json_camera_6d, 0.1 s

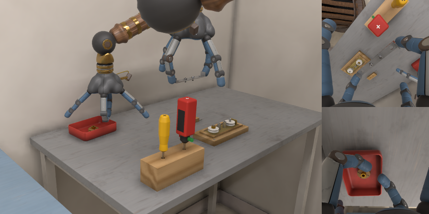R -200 45 1293, -1 95 32, 1 32 -95, 26, tips 0 -24 162, 145 0 158, 0 21 163, -146 0 158. L 85 -97 1029, -2 95 32, -73 21 -65, 122, tips 0 71 179, 116 0 177, 0 -71 179, -116 0 177. Base. Camera 519, 2 -95 -32
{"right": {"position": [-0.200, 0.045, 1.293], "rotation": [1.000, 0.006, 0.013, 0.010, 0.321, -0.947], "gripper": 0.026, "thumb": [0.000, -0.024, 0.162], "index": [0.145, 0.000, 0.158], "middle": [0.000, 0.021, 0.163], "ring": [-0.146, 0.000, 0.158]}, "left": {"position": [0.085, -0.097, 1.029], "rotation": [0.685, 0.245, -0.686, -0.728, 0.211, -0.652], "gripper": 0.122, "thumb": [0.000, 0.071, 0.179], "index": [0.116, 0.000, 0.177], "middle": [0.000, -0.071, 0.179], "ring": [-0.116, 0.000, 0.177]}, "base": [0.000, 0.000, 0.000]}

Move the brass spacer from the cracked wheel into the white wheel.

{"right": {"position": [-0.222, 0.048, 1.293], "rotation": [1.000, 0.018, 0.008, 0.002, 0.323, -0.947], "gripper": 0.023, "thumb": [0.000, -0.022, 0.162], "index": [0.145, 0.000, 0.158], "middle": [0.000, 0.020, 0.162], "ring": [-0.146, 0.000, 0.158]}, "left": {"position": [0.085, -0.097, 1.029], "rotation": [0.685, 0.245, -0.686, -0.728, 0.211, -0.652], "gripper": 0.107, "thumb": [0.000, 0.057, 0.177], "index": [0.115, 0.000, 0.177], "middle": [0.000, -0.050, 0.176], "ring": [-0.115, 0.000, 0.177]}, "base": [0.000, 0.000, 0.000]}
